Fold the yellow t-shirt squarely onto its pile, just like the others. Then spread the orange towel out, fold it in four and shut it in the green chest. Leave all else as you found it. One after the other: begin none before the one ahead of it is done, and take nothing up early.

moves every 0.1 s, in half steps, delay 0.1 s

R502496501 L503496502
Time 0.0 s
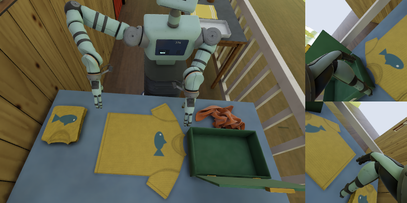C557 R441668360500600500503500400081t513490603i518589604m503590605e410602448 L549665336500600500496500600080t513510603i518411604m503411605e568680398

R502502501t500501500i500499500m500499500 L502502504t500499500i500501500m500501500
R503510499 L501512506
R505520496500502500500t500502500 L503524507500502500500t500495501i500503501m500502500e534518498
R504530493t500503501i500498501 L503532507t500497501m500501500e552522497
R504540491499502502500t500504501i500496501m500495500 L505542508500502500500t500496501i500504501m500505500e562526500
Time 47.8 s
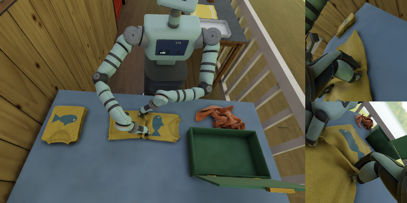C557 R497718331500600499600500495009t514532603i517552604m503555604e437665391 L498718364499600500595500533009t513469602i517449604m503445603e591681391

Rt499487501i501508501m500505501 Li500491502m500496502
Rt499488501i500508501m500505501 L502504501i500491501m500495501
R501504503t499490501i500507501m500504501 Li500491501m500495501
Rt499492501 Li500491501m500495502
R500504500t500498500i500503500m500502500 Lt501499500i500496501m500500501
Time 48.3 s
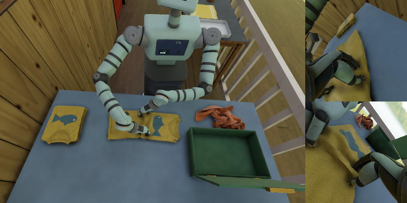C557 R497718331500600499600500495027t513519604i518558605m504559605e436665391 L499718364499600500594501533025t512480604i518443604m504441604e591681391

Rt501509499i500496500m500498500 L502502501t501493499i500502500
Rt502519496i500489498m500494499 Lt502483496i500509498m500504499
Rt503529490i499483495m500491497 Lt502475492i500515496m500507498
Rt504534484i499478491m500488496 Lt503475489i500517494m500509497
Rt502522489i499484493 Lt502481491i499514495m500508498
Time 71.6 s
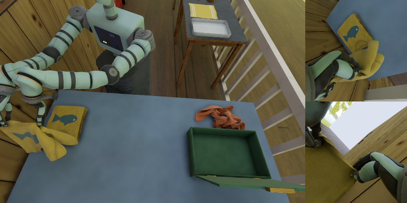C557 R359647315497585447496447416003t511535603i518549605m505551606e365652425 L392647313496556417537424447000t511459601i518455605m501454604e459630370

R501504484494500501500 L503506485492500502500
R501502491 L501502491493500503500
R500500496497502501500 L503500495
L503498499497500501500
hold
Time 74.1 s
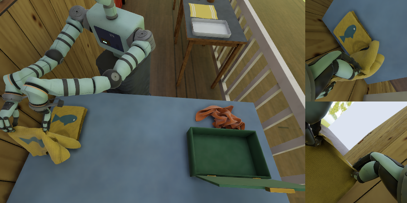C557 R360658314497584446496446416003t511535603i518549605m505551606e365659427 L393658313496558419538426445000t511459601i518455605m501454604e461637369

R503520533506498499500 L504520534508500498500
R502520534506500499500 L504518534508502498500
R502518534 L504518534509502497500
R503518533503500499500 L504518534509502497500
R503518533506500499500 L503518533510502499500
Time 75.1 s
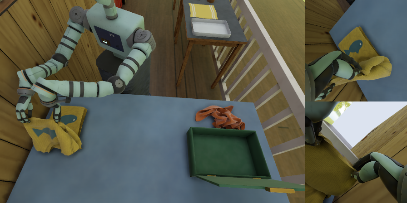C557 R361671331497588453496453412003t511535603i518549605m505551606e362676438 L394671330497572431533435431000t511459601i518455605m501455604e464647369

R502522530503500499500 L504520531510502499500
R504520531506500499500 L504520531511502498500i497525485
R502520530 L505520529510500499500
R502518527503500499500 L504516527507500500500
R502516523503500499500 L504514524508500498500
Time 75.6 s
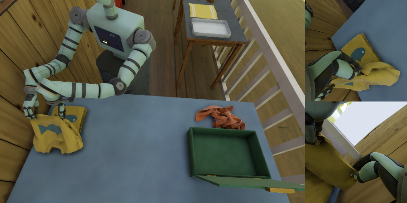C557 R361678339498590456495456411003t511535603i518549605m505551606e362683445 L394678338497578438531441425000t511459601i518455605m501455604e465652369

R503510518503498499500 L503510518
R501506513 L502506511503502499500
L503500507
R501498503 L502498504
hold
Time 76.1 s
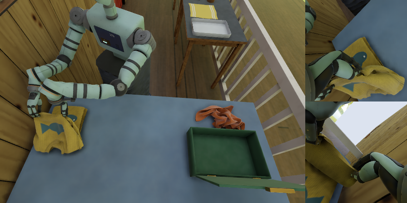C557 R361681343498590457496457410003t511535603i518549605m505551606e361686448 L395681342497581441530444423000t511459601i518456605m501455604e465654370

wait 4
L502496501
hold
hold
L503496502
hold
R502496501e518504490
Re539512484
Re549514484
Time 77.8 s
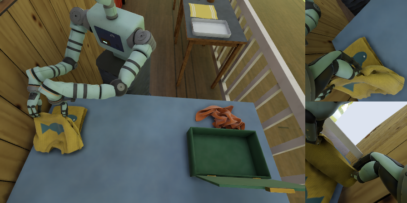C557 R361681343498590457496457410003t511535603i518549605m505551606e370689445 L395681341497581441530444423000t511459601i518456605m501455604e465654370

R501504510e487500506 L503504509
R500508514502500501500e480502513 L503508514504500500500
R501510517503500499500e480504516 L503510518504500500500
R503514521503500499500e478504519 L502514523506500499500
R501516524504500500500e475504524 L504518524508500498500
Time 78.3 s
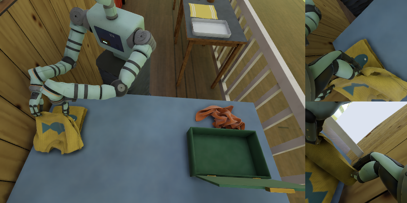C557 R361684346498591459495459409003t511535603i518549605m505551606e367690448 L395684345497583444530447421000t511459601i518456605m501455604e466656370

R502518527504500500500e483506522 L503518525508500498500
R503520525506500499500 L503518525508502498500
R503518525 L504516524509502501500
R503518525504500500500 L504518524509502501500
R503518525504500500500 L504518527510502499500e496520509
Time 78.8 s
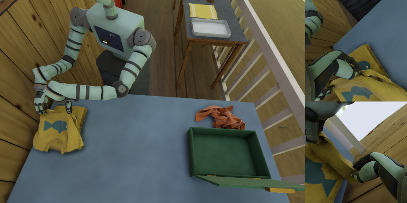C557 R361690353498593462495462407003t511535603i518549605m505551606e364693455 L395690351497587450528453416000t511459601i518456605m501455604e466660371

R503518525506500499500 L503518525508502498500
R503518525506500499500 L503518525508500498500
R503516525504500500500 L503518525510500499500
R503518525504500500500 L503518525510502499500
R503518525506500499500 L504518527510504499500
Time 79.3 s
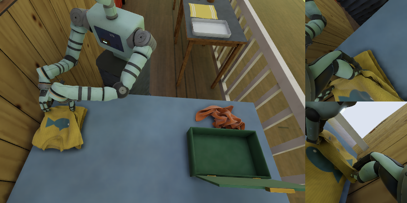C557 R362696360498594467495467406003t511535603i518549605m505551606e365697460 L395696358498591458527460412000t511459601i518456605m501455604e467665373

R502518527506500499500 L504516527511502498500
R503518525504500500500 L503516525511502498500
R503518525504500500500 L503518525510504499500
R503516525507500500500 L504518524510504499500
R502516523 L505514522508502498500
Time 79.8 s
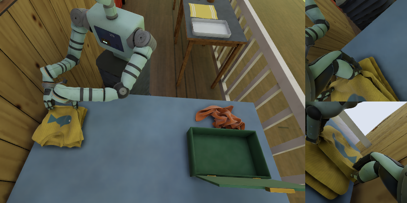C557 R362702367498596471495471404003t511535603i518549605m505551606e365700466 L395702365498594467523469408000t511459601i518456605m501455604e467668375

R501512520504500500500 L504512519508502498500
R502508516 L503508514507502500500
R501504510503500499500 L502506511
R501502506
Li497524486
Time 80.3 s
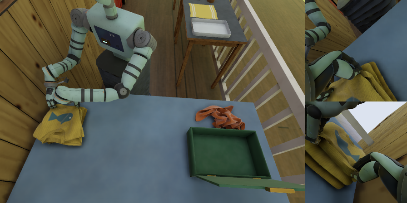C557 R362705371498597474495474404003t511534603i518549605m505551606e365701470 L396706369498596473522474406000t511459601i518456605m501455604e467671377

L502496501501500498500
hold
Lt507470480
hold
Rt507532481i498476488m499485493 Lt507472482i497523487m503511494
R501496503t505521491i498484494m499490496 L503496502t504485492i498514493m503506497
R501496506t502502500i499497499m499497499 L502496504t502504501i499500499m503500500
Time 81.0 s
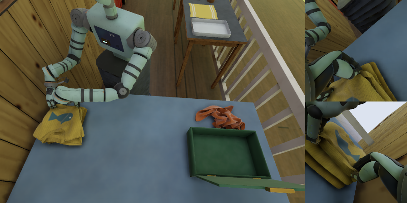C557 R362706371498597474495474403003t511534603i518549605m505551606e365701470 L396706369499596473521474406000t511459602i518456605m501455604e467670377

Rt502494501i500502500m500500499 L502496504t502513503i499493501m502495501
Rt503492501i502504500m500503499 L504496505m502496501
R501496503t502492500i501505500m500504499 Lt502516502i498491500m502493500
R502496504t501494500i501505500 L503496502t501507501i499496500m501496500
R502496504t500495500i500504500m500504500 L503496502t500506500i500495500m500494500
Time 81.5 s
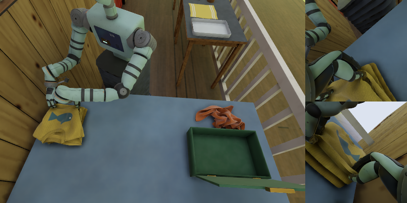C557 R362705371498597474495474403014t513526605i518552605m504552605e365702470 L396705370499596473521474406009t513472605i518449606m503449606e467671377

R502496504i500504500m500504500 L504496505t500502500i501498500m500498500
R502496504t500497500i500504500m500504500 Lt500504500i501495500m500495500
R502496504t500496500i500504500m500505500 Li500497500m500497500
Rt500496500i500504500 L502496504t500506500i500495500m500495500
R501496503 Li500496500
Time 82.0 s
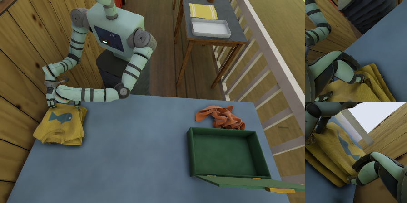C557 R362705372498597474495474403024t513521604i518558605m504557605e365702471 L396705370499596473521474406021t513477605i518444606m504443606e468671377

L503496502
hold
hold
hold
R503488502t500498500i500502500m500502500 L502488504t500501500i500499500m500498500
R504478505t500497500m500503500 L504478505t500502500i500498500
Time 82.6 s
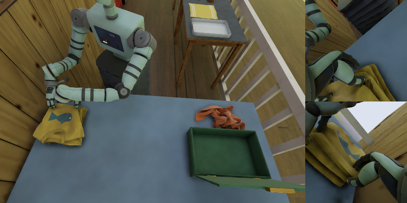C557 R362705372498597475495474403030t513518604i518561605m504560605e365702471 L397705371499596473521474406030t513482605i518439606m504439606e468671376

R506466506t500496500i500504500m500505500 L504470505t500504500i500496500m500495500
R506458506t500498500i500502500m500503500 L505462508t500502500i500499500m500498500
R506450506t500496500i500505500m500504500 L506450506t500505500i500495500m500495500
R507444504 L508440503
R508444503t500497500 L508438498499498502500e501470484
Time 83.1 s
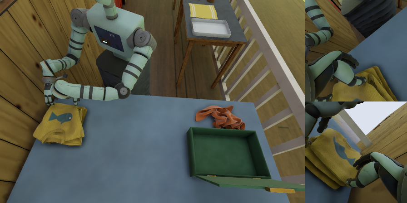C557 R363696373498597474495474403038t513514604i518565605m504565605e364700468 L397696372499596473522474406037t513485605i518436606m504435606e468666373

R507448500502500501500 L509440494e503470485
R508450498504500500500 L511440486498496503500e505466484
R508452498506500499500 L513442480495492504500
R509456497506500499500 L513446475495490504500
R508462495507500500500 L514448471494490506500
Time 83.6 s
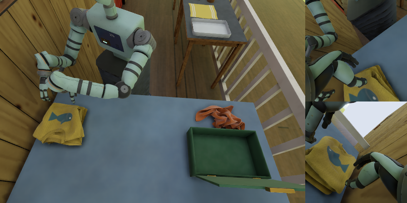C557 R365683373498597477495477403044t512511604i518568605m504567605e362694460 L399680369498596471526472407043t513489605i518432606m504432606e471657368

R506464494507500500500 L514452466492488505500
R507468493510500499500 L514454464492488505500
R508472491510500499500 L513458461491488506500
R508476491510500499500 L514460459491488506500
R507480493507500500500 L514466464492488505500
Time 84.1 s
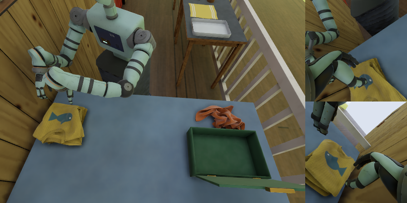C557 R366674371499599485495485401044t512511604i518568605m504567605e360687450 L403668358497593464537468413043t513489605i518432606m504432606e475649364

R506484494506500499500 L512472470493490503500
R503488495506500499500 L508478477493492503500
R502492497e507492485 L506484483494494501500
R503494499502500501500
L503496499
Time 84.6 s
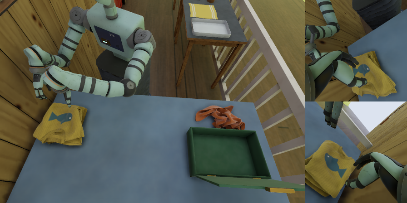C557 R367671369500600491495491401044t512511604i518568605m504567605e361683445 L405661350497591458546464419043t513489605i518432606m504432606e477644363

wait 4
L501498503
hold
L501498503
hold
L501496503
hold
R500498500 L502498501502498501500
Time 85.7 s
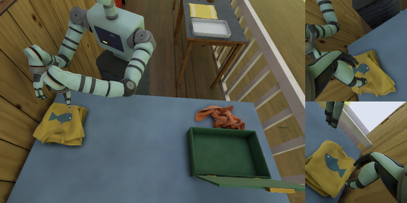C557 R368671369499600491495491401044t512511604i518568605m504567605e361683445 L405661350497591458546464419043t513489605i518432606m504432606e477644363

R499498497 L501498498503492502500
R500496493i500499500 L500498496505488503500
R499498487 L502500494507484504500e498514503
R498498484 L501502491509478508500i500501500m500501500
R497498482 L500502488511474509500
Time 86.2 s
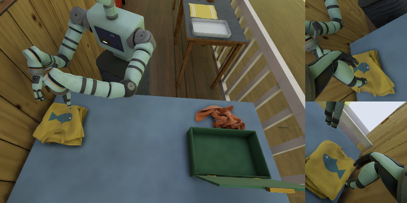C557 R367671366499600491495491401043t513511604i518567605m504567605e361682444 L405662348499593462555469423043t513489605i518432606m504432606e478646363

R497498479500502500500 L501502487511470509500
R497500479 L501502487511470509500
R497500479500502500500t500501500 L500504488511470509500t500499500
R497500479 L500506488509470508500
R497500479500502500500 L500504488508470510500
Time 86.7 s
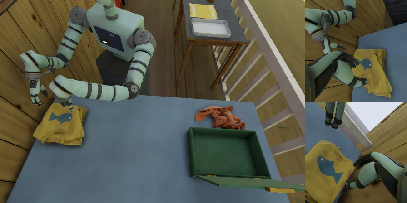C557 R366672360500600492493492401043t513511604i518567605m504567605e362679441 L405664345500596472575481437043t513489605i518433606m504433606e481650363

R496502481 L500506488508470510500
R494502480500502500500m500499500 L500506488508470510500i500501500
R495502478 L500506488506468509500
R497502479500502500500 L501506487506468509500
R497500479 L501508487506468509500
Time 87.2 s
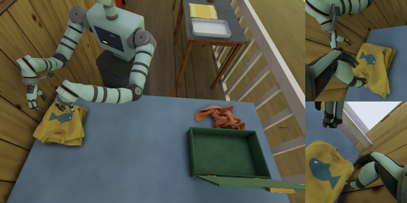C557 R365674353500600493492493401042t513512604i518567605m504566605e362676438 L405666340499598479593493464042t513488605i518434606m504433606e485655363

R497502479500502500500i500499500 L500508488505468508500t500499500m500501500e506524506
R496504481500504500500 L500508488503468507500
R494502480 L500508488503468507500
R495502478500502500500 L500508488503468507500
R497502479500504500500 L499508490503468507500
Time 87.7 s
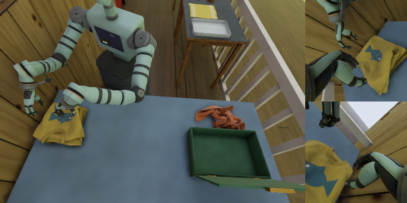C557 R363675346500600494489494401042t513512604i518566605m504566605e363672435 L405670336498599483600501494041t513488605i518434606m504434606e488660364

R499504480 L500510488502468504500
R496504481500502500500 L499510487502468504500
R496504481500502500500 L499510487502468504500
R497504479500502500500 L498510489503468502500
R497504479500504500500 L500510488503468502500
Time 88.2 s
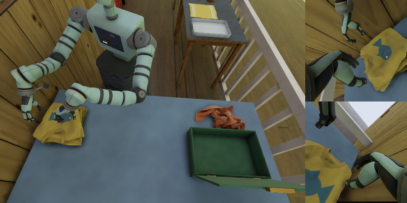C557 R362677340500600495487495401042t513512604i518566605m504566605e364668432 L404673332498599486597505525041t513488605i518434606m504434606e489663365

R496506481501504498500e499472487 L500510488502468501500
R496504481503504499500e496468488 L499512487504468500500
R493506481e501470487 L498512489504468500500
R494508480500504500500e507474485 L498514489503468502500
R496506481500504500500 L498514489505468503500
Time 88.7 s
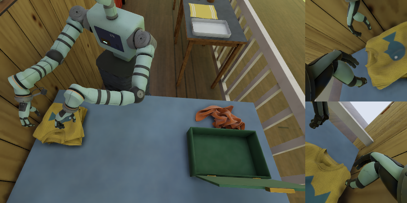C557 R360680334500600497484497401042t513512604i518566605m504566605e364661428 L404677328501599490584504554041t513488605i518434606m504434606e488664366

R497508482502504501500 L499514487505468503500
R497508482502504501500 L499514487505468503500
R496508483503504499500 L498514489506468502500
R495508485501504498500 L498514489506470502500
R496508488500504500500 L498512492506474502500
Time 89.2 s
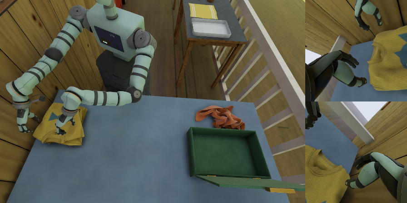C557 R359683327500600499480499402042t513512604i518566605m504566605e368654424 L403682324501600496564502577041t513488605i518434606m504434606e484665367

R498504492 L497508493503480502500
R500500496502502501500 L498504496502484501500
R500500500 L501502498502490501500
hold
hold
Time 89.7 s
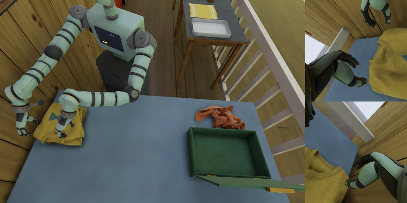C557 R358685325500600500478500402042t513512604i518566605m504566605e372647421 L403685323500600500551500586041t513488605i518434606m504434606e481665368

hold
hold
hold
R503496509
hold
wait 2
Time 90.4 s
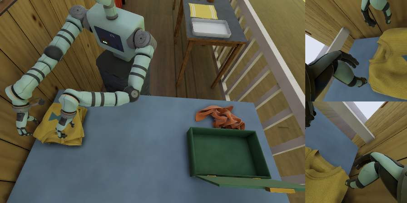C557 R359685325500600500478500402042t513512604i518566605m504566605e371648421 L403685323500600500551500586041t513488605i518434606m504434606e481665368

R500500507 L501498503
R501512506e502518497 L501510503e487522506
R501530506e499548494 L499530502501500498500e482550505
R501546503501500498500e495570492 L500546500e483566501
R499548502e497578491 L499548502e484572499
R501542503e497580491 L499542502e484572499
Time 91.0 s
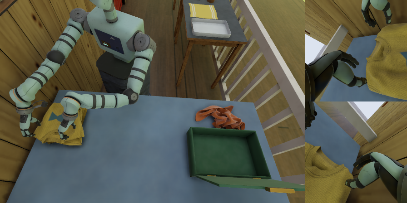C557 R359692325501600501478501402042t513512604i518566605m504566605e371658420 L403692323500600501551499586041t513488605i518434606m504434606e479675369

R501526506e497574491 L501526503e481566497
R502508508499500502500e501554491 L504508505e478550500
R503492507e504518493 L503494507497500501500e482524505
L501488506
R503494507
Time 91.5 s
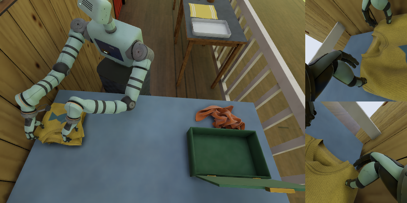C557 R358699325500600500478500402042t513512604i518566605m504566605e370676419 L402699322500600500551500586041t513488605i518434606m504434606e474691369

L501500503
hold
R501500503 L495500504
R503498507 L488498511500496500500
R504498512498498499500 L483498515
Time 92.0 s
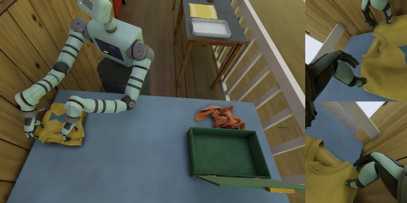C557 R358699325500600500478501402042t513512604i518566605m504566605e370675419 L402699323500600499551501586041t513488605i518434606m504434606e474690370

R504500512498496499500 L482500517502496501500
R502504511500496500500 L483504515503494499500
R502506508 L485510512
R501512506500498500500 L489514510500498500500
R502518504 L496518507
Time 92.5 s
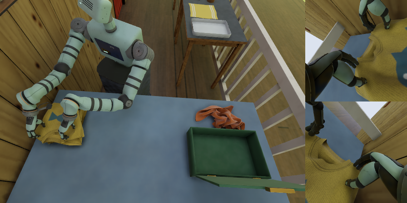C557 R359700327500600500480500402042t513512604i518566605m504566605e370678420 L397700326500600501548499588041t513488605i518434606m504434606e470690371

R502520504 L501520503
R502520504 L503520502
R502516504 L501516503
L501506503
R501500503
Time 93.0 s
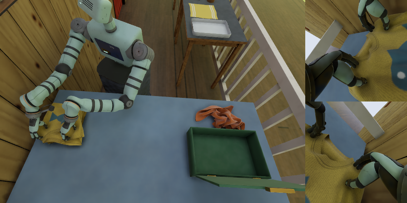C557 R359706327500600500481500402042t513512604i518566605m504566605e370681421 L397706327500600501547499588041t513488605i518434606m504434606e471693373

hold
Rt500501500
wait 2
R499498502
R500498500t501500500
hold
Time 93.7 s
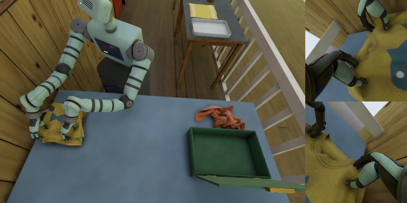C557 R359706327500600500481500402041t512512604i518566605m504566605e370680421 L397706327500600501547499588041t513488605i518434606m504434606e471693373

Rt501501500
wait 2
R501500503
L501500503
hold
R501500503
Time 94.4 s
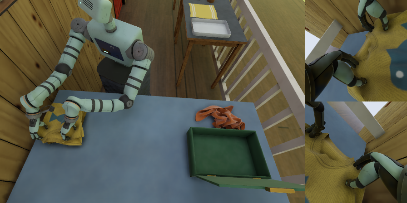C557 R359706327500600500481500402042t513512604i518566605m504566605e370680421 L397706327500600501547499588041t513488605i518434606m504434606e471693373

L502498501
hold
R501500503
Rt500502500m500500501
hold
L501500503
hold
Ri500499500m500498500 Lt500499500i500501500m500502500
Rt501508499i499495499m500497499 L500498500t500493499i500505499m500503499
Rt501520496i499488498m500493498 Lt501482497i499512498m500507498
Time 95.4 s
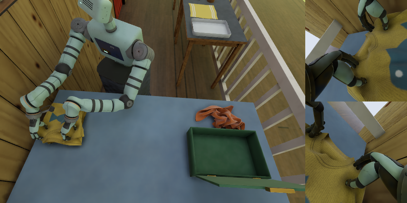C557 R359707327500600500481500402041t513512604i518566605m504565606e370680421 L397707327500600501547499588040t513487605i518434606m504435606e471693373

Rt502530492i499481496m500490497 Lt502472493i499518496m500510497
R501500503t502525493i500485497m500491498 Lt502478494
Rt501513496m500493499 Lt501489497i500508498m500507499
R502498504t500500501i500498500m500496500 Lt500502502i500501501m500504501
R502498504t499495503i500500501m500498501 Lt499507503i500497502m500502501
